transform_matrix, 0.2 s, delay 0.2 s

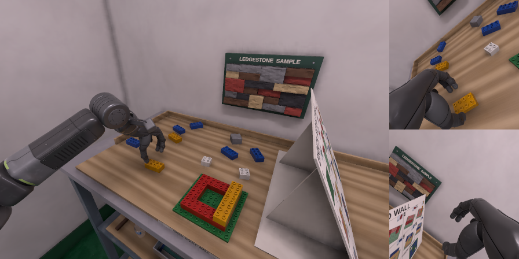R 450 -368 360, 49 -18 -85, 80 -30 52, 51, tips 15 14 124, 24 79 125, 7 80 125, -10 40 66, -21 39 60. L 635 164 79, 1 0 -100, -91 41 -1, 51, tips 15 -14 124, 24 -80 125, 6 -80 125, -10 -40 66, -22 -39 60. Base. Camera 175 2 427, 88 4 -48, 4 -100 -1
right matrix: 0.345 0.800 0.490 0.450 0.939 -0.297 -0.175 -0.368 0.006 0.521 -0.854 0.360; gripper: 0.051; thumb: 0.015 0.014 0.124; index: 0.024 0.079 0.125; middle: 0.007 0.080 0.125; ring: -0.010 0.040 0.066; little: -0.021 0.039 0.060
left matrix: -0.413 -0.911 0.007 0.635 -0.911 0.413 0.001 0.164 -0.003 -0.006 -1.000 0.079; gripper: 0.051; thumb: 0.015 -0.014 0.124; index: 0.024 -0.080 0.125; middle: 0.006 -0.080 0.125; ring: -0.010 -0.040 0.066; little: -0.022 -0.039 0.060
base: 0.000 0.000 0.000

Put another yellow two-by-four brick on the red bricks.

right matrix: 0.345 0.800 0.491 0.450 0.939 -0.297 -0.176 -0.367 0.004 0.522 -0.853 0.360; index: 0.023 0.080 0.125; middle: 0.007 0.081 0.125; ring: -0.010 0.040 0.065
left matrix: -0.394 -0.919 0.005 0.637 -0.919 0.394 0.002 0.180 -0.004 -0.003 -1.000 0.080; index: 0.024 -0.080 0.126; middle: 0.006 -0.080 0.126; little: -0.021 -0.039 0.060
